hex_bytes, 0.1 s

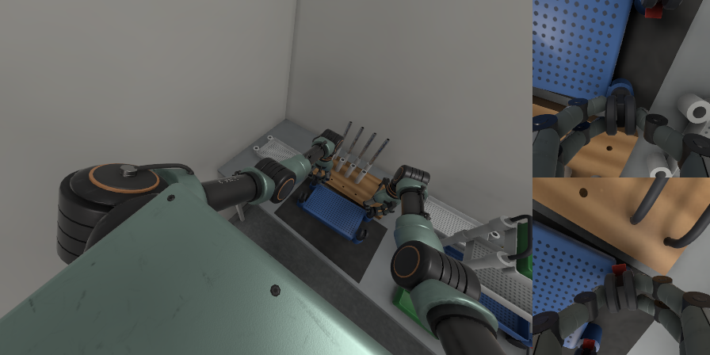R 451 693 315, 0 100 0, 99 0 -15, 23, tips 0 -20 145, 12 19 146, -12 21 147. L 236 693 481, 0 100 0, -91 0 42, 23, tips 0 20 145, 12 -21 146, -12 -20 146. Base. Head 37 55. Camera 768, 0 82 57, 100 0 0

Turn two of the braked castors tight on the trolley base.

800818801800800AB5EED8008008008008008008008008007F77E180180A801AB5EF6800800800800800800800800800800800800800800
